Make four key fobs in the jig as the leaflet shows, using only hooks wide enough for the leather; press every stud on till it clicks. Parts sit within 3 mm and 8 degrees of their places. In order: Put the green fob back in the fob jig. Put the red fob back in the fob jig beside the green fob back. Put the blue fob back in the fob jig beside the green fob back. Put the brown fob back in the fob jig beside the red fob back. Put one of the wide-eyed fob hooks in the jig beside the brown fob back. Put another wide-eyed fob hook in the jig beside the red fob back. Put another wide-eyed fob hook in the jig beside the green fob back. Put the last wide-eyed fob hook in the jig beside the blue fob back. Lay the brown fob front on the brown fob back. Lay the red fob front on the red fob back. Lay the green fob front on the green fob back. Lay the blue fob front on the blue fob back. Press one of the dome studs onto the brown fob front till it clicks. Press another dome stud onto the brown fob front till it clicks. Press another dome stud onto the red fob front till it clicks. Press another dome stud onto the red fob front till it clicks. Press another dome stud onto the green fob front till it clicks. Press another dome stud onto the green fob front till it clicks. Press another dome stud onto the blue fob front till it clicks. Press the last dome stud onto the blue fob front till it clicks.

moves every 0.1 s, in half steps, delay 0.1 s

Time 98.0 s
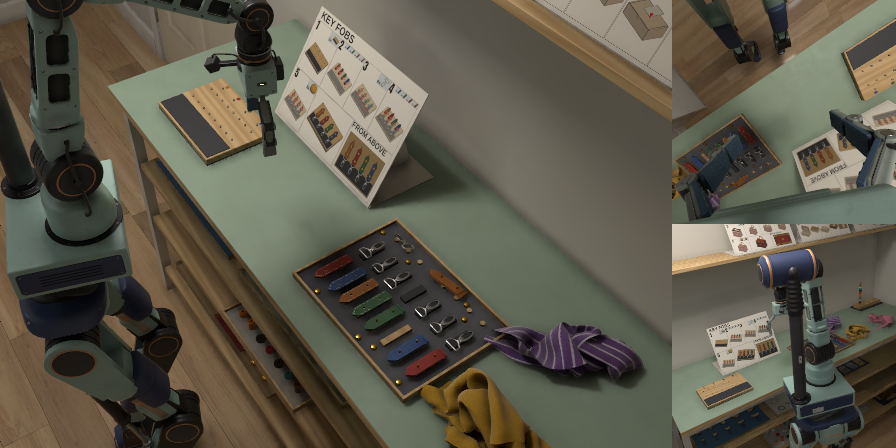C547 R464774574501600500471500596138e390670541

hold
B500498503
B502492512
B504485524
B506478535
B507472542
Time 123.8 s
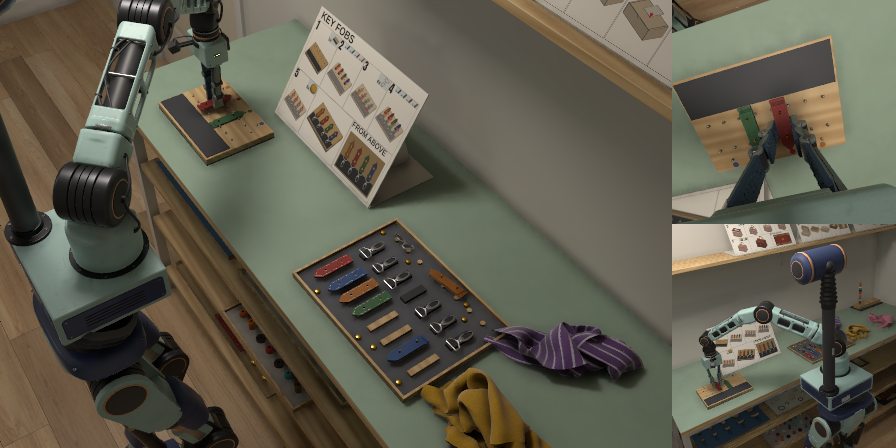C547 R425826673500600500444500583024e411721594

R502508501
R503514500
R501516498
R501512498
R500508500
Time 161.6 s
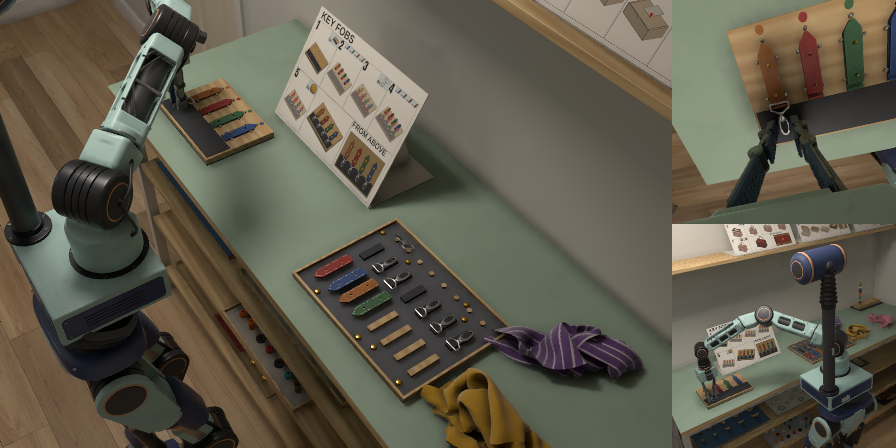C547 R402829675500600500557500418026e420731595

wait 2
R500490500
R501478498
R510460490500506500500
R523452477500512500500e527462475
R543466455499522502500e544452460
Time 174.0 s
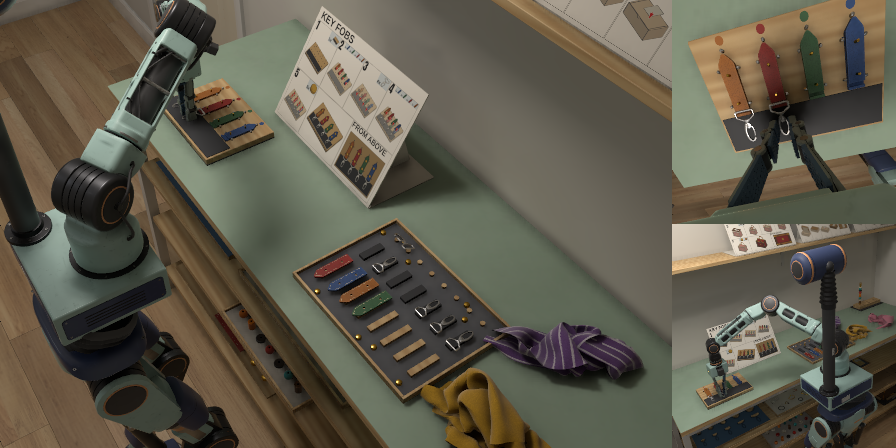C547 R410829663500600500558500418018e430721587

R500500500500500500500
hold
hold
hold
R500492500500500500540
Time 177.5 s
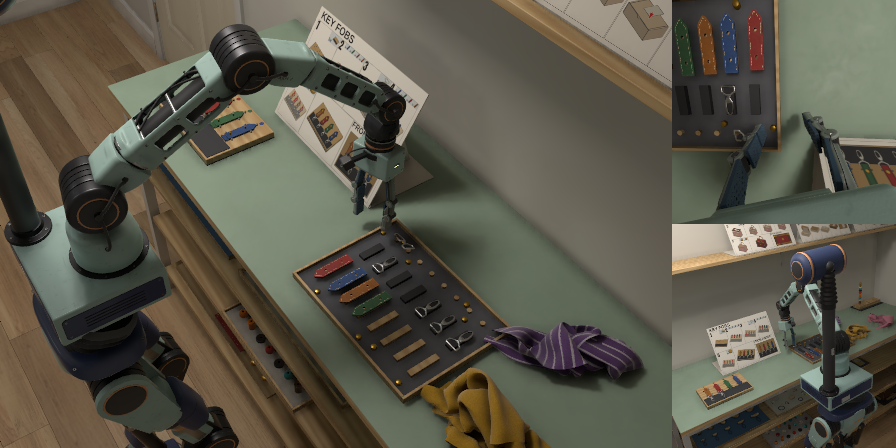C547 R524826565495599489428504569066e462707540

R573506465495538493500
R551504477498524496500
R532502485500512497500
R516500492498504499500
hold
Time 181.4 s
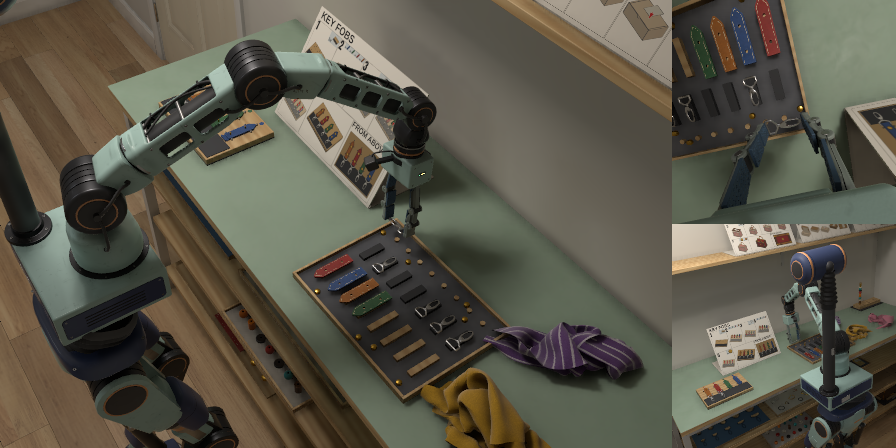C547 R534823560494599491439504579059e466712538

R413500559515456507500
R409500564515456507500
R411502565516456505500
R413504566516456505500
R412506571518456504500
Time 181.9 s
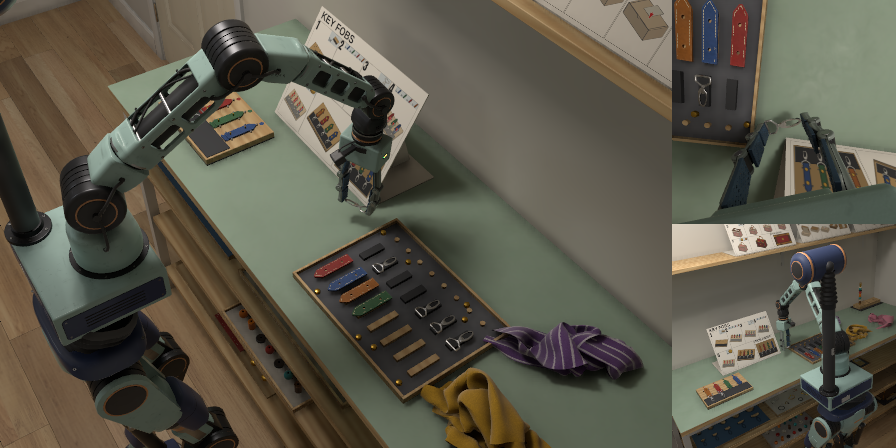C547 R511823577492600501412492547059e459702537

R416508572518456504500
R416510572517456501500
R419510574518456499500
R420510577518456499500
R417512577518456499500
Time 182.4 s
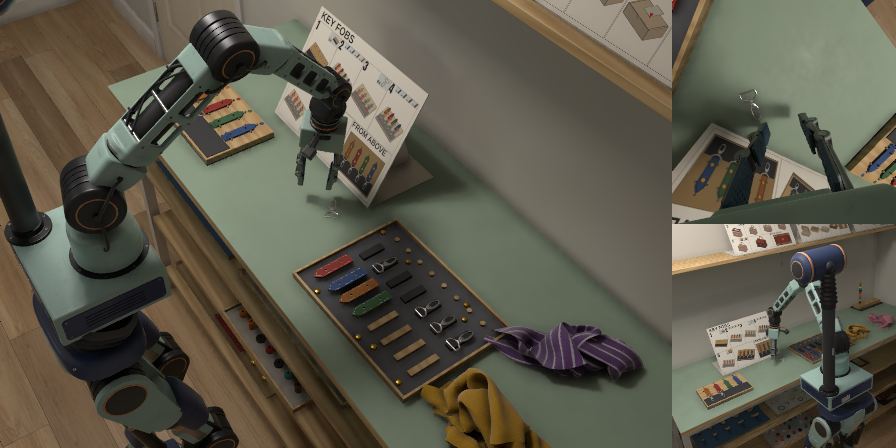C547 R489825597488599512401487505053e455699538

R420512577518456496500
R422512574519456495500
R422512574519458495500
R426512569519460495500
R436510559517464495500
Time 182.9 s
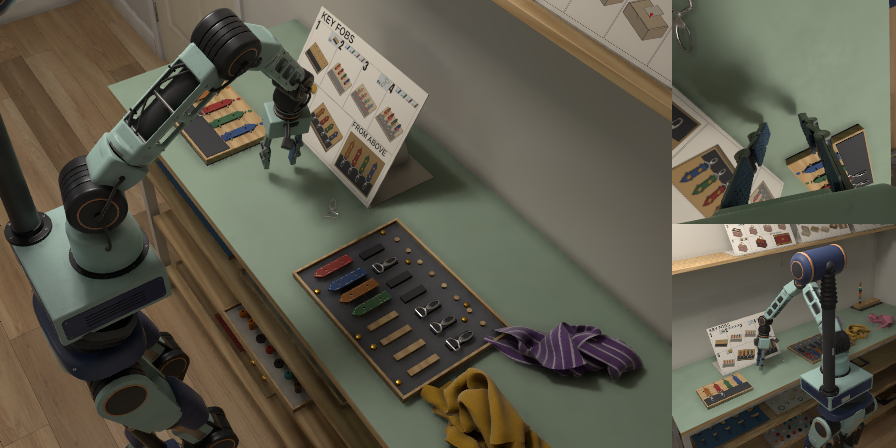C547 R467829618485596523408494462053e455701543

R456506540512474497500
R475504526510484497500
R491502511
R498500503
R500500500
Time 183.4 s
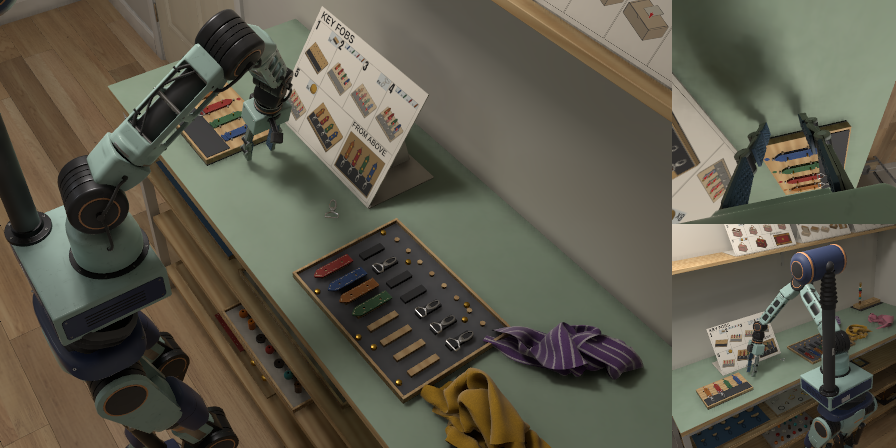C547 R456831628483594529418502443053e456704546

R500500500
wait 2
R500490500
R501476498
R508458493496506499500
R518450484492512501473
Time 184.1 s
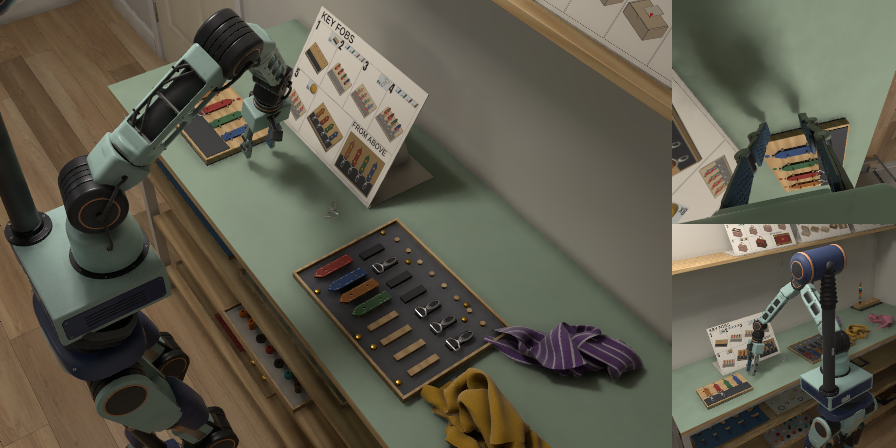C547 R456828628482594529417502444053e456702545

R540464465487520500500
R563486445484526500500
R577500434483528499500
R581506429483530499500
R582508427482530496500
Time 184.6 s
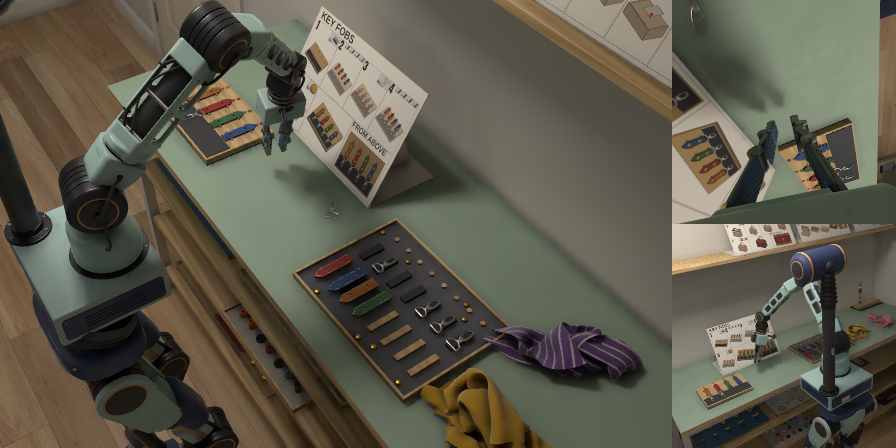C547 R469821616487597521408496461026e452696541

R582508427484530495500
R579508428484530495500
R581510429484530495500
R572512437485530493500
R560516446485528493500
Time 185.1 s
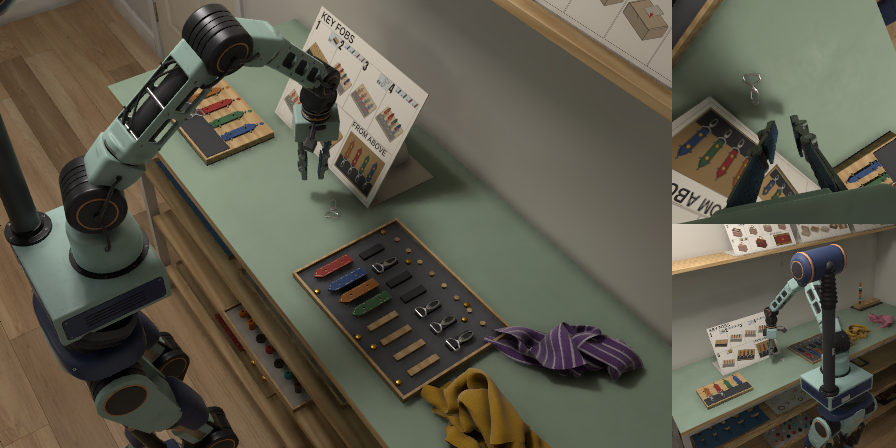C547 R491823596495599509401495489026e453697539

R537518466488522493500
R521518483492516494500
R507512495495508496500
R501504498
hold
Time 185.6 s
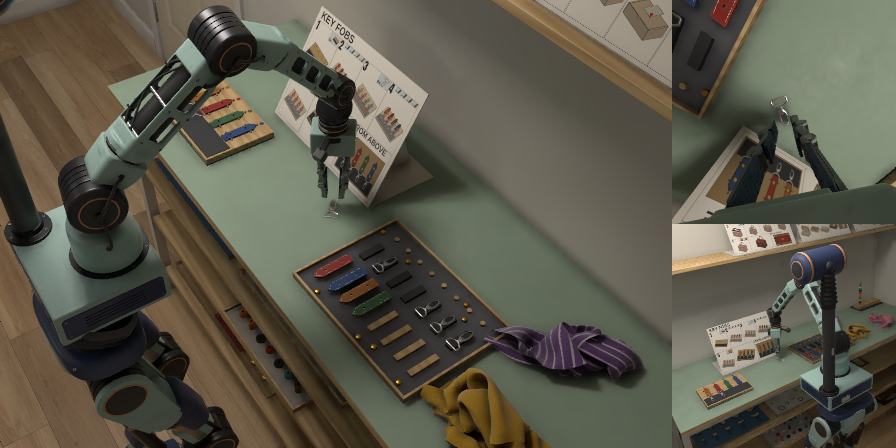C547 R500827588500600500400500508026e454699542

R500500500500500500500
hold
hold
R498506499500496500500
R500514497500494500500
R500522497500494500500
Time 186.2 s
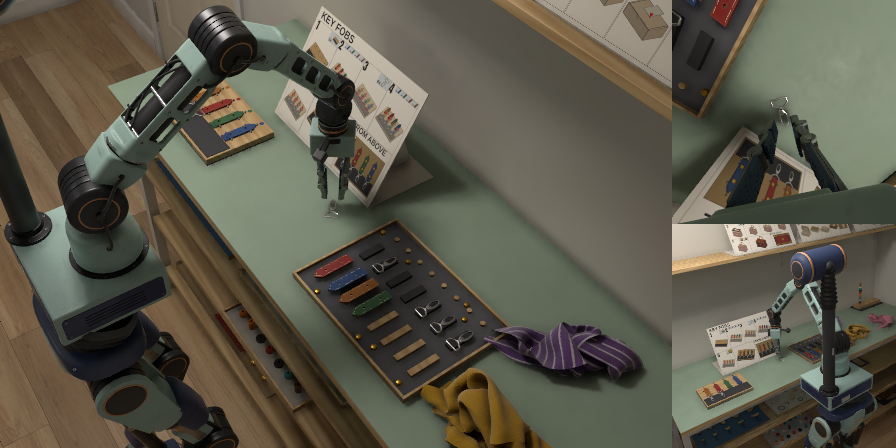C547 R500828588500600500400500507026e454699542

R500526497
R500526497
R498524499
R500518500
R500512500
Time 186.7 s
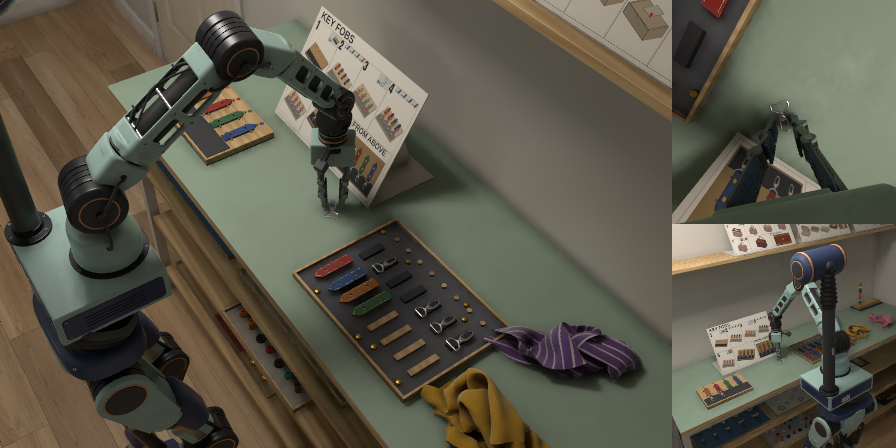C547 R500834587500600500400500505026e457702543

R500506500
hold
R500502500
R500502500500500500487
hold
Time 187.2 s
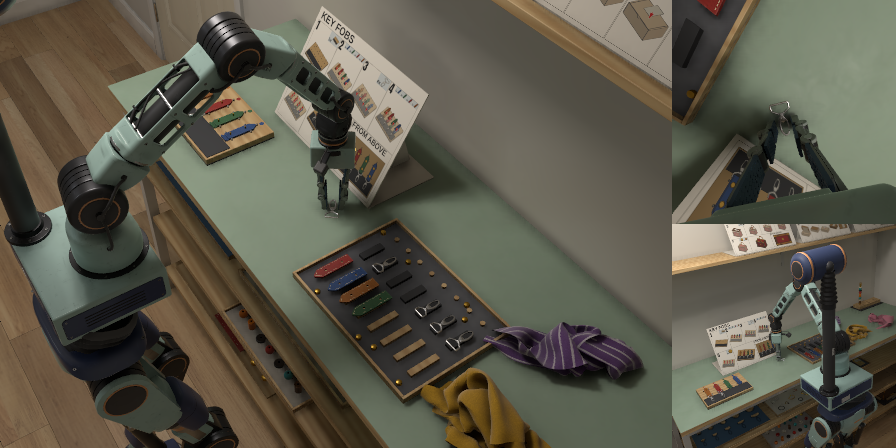C547 R500835587500600500400500505026e457703544

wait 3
R500502500500500500494
hold
hold
R500490500
R500478500
R500462500
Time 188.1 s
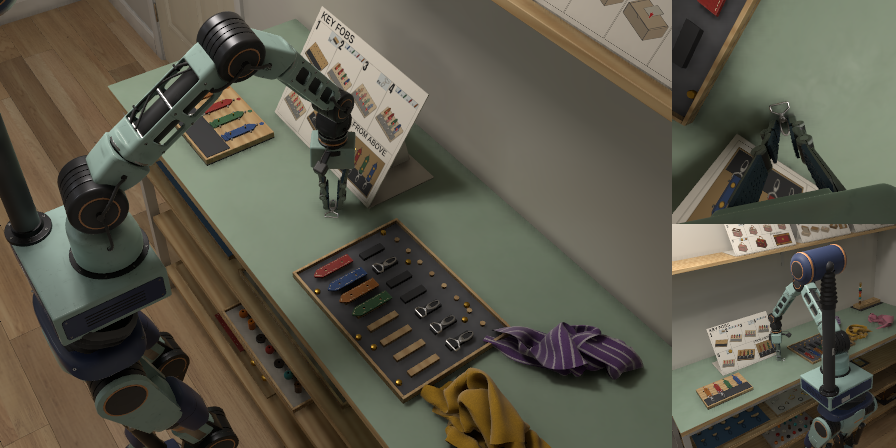C547 R500835587500600500400500505018e457703544

R500454500
R502460501
R502472501
R500486500
hold
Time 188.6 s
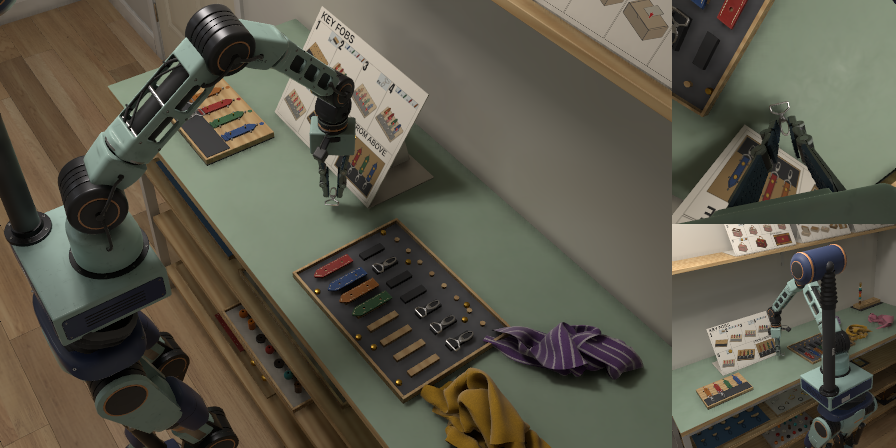C547 R500825587500600500400500505018e453698541

hold
hold
R492500507500490500500
R480500515500476500500
R462498529500460500500e497498500
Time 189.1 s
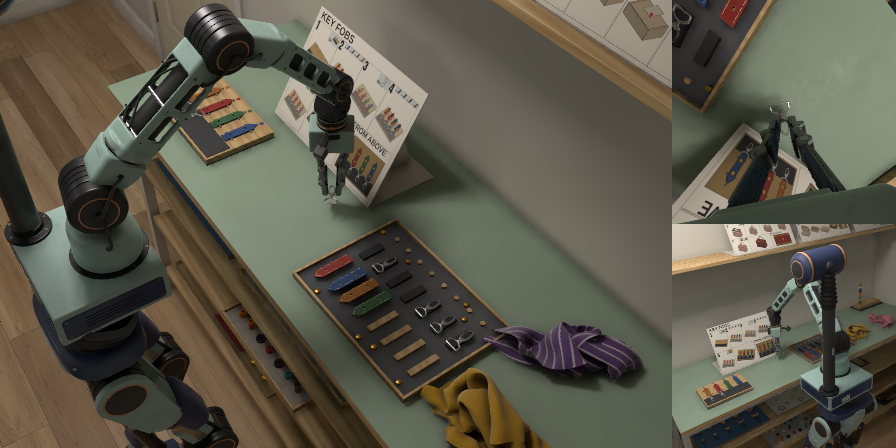C547 R499825588500600500400500499018e453697541

R444498542500448500500
R428498553500442500500
R419496561502438501500
R415496563502438501500
R414498565502438501500
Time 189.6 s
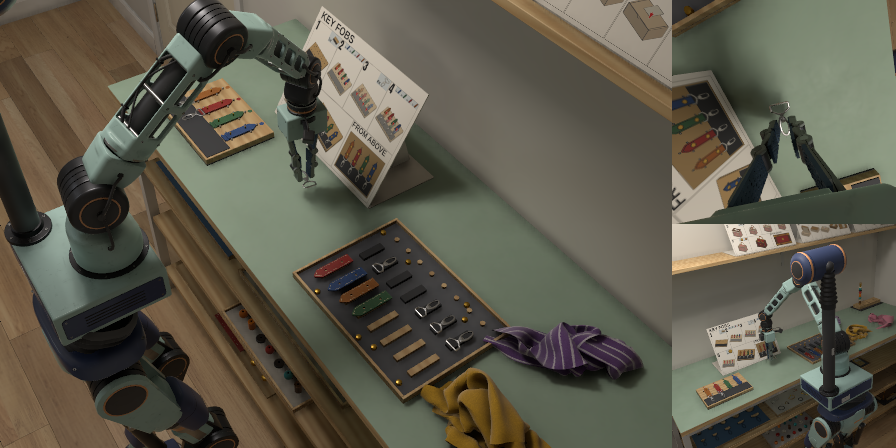C547 R482824602500600500414500450018e450696544

R414498565500438500500
R414498565499438502500
R414498565502440501500
R414498565502440501500
R412498563502438501500
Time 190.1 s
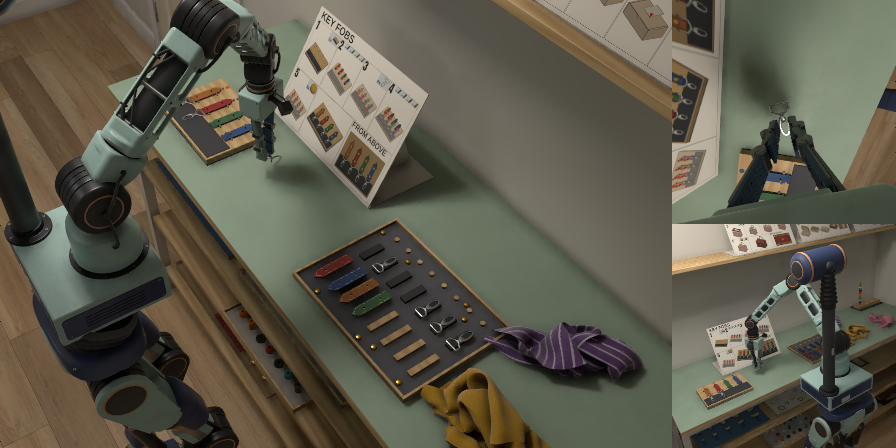C547 R458823620500600500456500410018e446697553

R414498565502438501500
R414498565502438501500
R414498565502438501500
R415498563503438500500
R419498561503440500500
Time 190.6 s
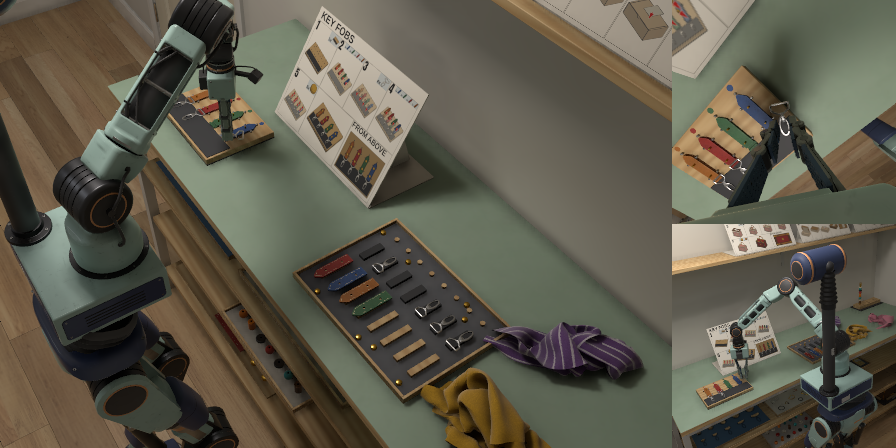C547 R435823638500600500513500401018e442703564

R426504556502442501500
R439510546500448500500
R458514531502462501500
R478516516503478500500
R492510507
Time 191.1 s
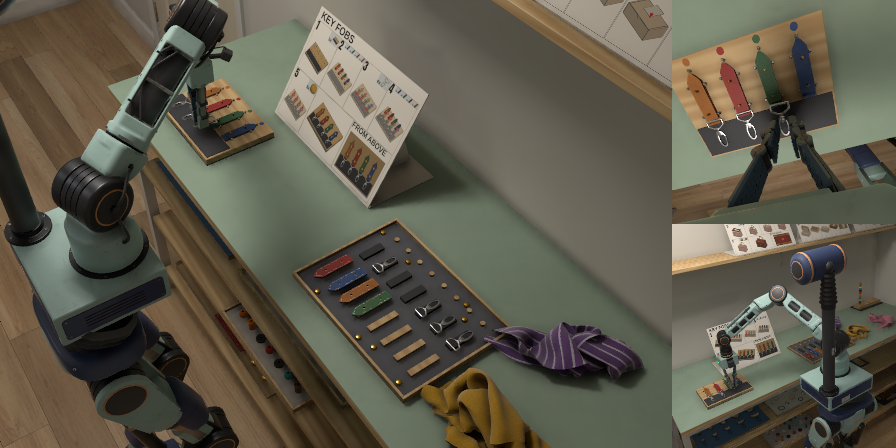C547 R419825650500600500556500417018e438712576

R499504502500498500500
hold
hold
hold
R500504500
R500510497
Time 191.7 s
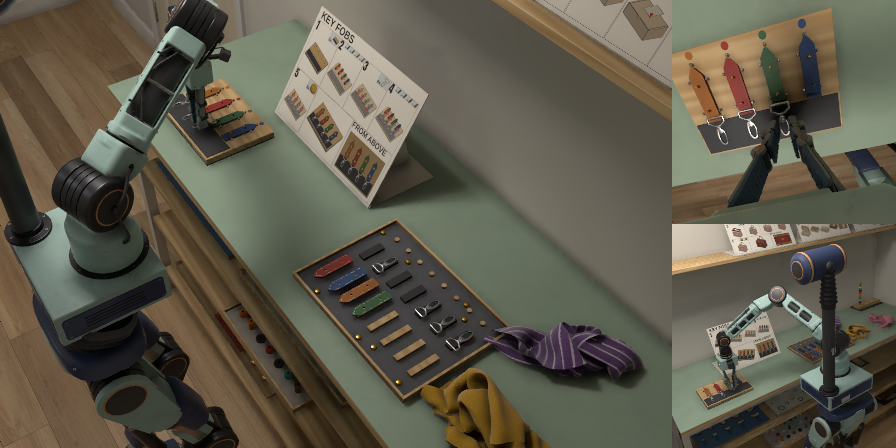C547 R419826650500600500558500418018e438713577

R500514497
R501516498500498500500
R500514500
R500510500500500500500
R500504500
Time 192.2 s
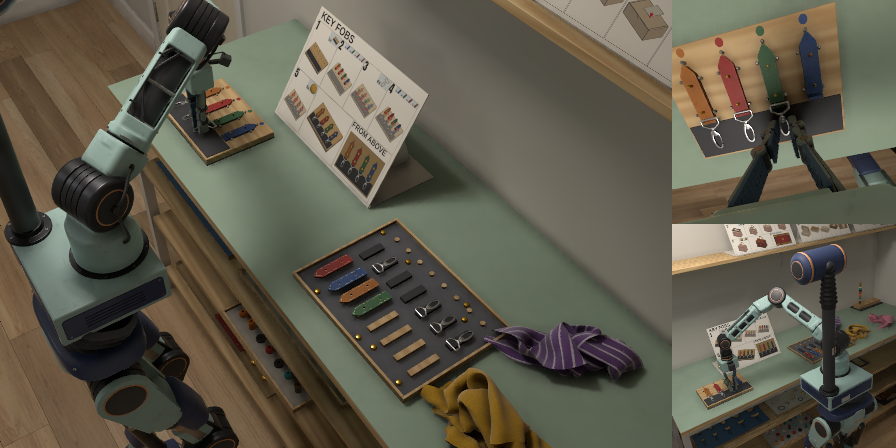C547 R419829650500600500558500419018e438714578

R500502500500500500515
R500500500500500500508
hold
R500502500
hold
